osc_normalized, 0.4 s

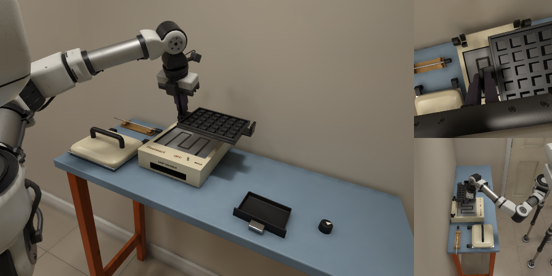R 822 69 171, 34 2 -94, 2 -100 -1, 8. Base. Camera 178 -291 471, 81 34 -48, 42 -90 8

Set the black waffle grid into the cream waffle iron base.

[-0.012, 0.412, -0.253, 0.002, -0.009, -0.019, 1.00, 0.000, 0.000, 0.000]
